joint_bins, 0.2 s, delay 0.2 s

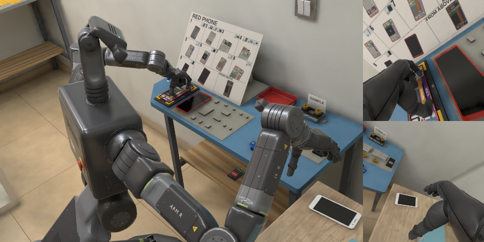R joints 51 77 -9 112 78 -94 24, 429 -425 248, 0 0 -100, 100 0 0, 96, tips 15 -12 123, 21 106 124, 4 106 125, -13 107 122, -28 104 102. L joints 56 80 -61 119 47 -66 66, 449 391 19, -3 -1 -100, -95 -32 3, 40, tips 15 -9 115, 15 -85 116, 6 -43 74, -10 -40 66, -21 -39 60. Torso joints 225. Base. Camera -128 -988 993, 30 74 -60, 88 -45 -12

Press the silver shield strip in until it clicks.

128 128 128 128 128 128 128 255 128 128 128 128 128 128 128 128 128 128 128 128 128 128 128 129 131 129 129 131 129 126 105 128 128 128 129 128 129 128 128 128 128 128 128 128 128 128 128 128 128 128
